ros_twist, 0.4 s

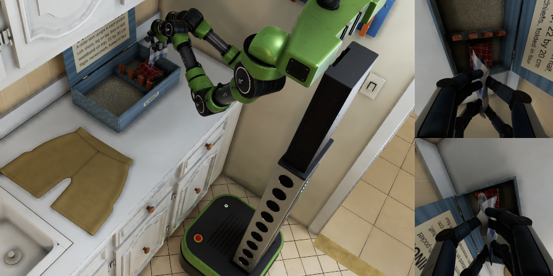R 697 -138 266, 33 -6 -94, -93 17 -33, 1, tips 0 -8 143, 12 10 145, -12 8 145. L 702 -62 264, 31 -15 -94, 94 -11 33, 0, tips 0 8 143, 12 -9 145, -12 -9 145. Base. Camera -259 1169 1539, 28 -58 -77, -79 -59 15

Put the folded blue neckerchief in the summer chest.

right_twist: {linear: {x: 0.140, y: 0.002, z: -0.005}, angular: {x: -0.01, y: -0.01, z: 0.02}}
right_gripper: {position: 0.001}
right_thumb: {thumb_x: 0.000, thumb_y: 0.000, thumb_z: 0.000}
right_index: {index_x: 0.000, index_y: 0.000, index_z: 0.000}
right_middle: {middle_x: 0.000, middle_y: 0.000, middle_z: 0.000}
left_twist: {linear: {x: 0.137, y: 0.000, z: -0.004}, angular: {x: 0.00, y: -0.01, z: 0.05}}
left_gripper: {position: 0.000}
left_thumb: {thumb_x: 0.000, thumb_y: 0.000, thumb_z: 0.000}
left_index: {index_x: 0.000, index_y: 0.000, index_z: 0.000}
left_middle: {middle_x: 0.000, middle_y: 0.000, middle_z: 0.000}
cmd_vel: {linear: {x: 0.000, y: 0.000}, angular: {z: 0.000}}
